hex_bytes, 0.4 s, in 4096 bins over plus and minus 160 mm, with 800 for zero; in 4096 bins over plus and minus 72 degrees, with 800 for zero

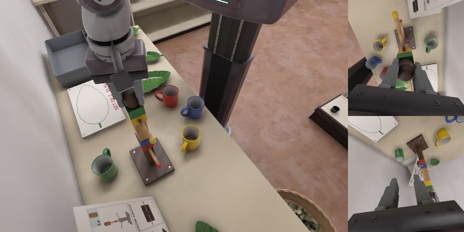R -228 326 560, 5 71 -70, 100 -1 7, 35. L -101 313 263, 0 100 -1, -99 -1 -13, 33. Base. Camera 694, -2 82 56, 100 2 0

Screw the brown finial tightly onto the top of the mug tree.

8037FE7FE800800800A197F98058008067FCC55FFF800800800
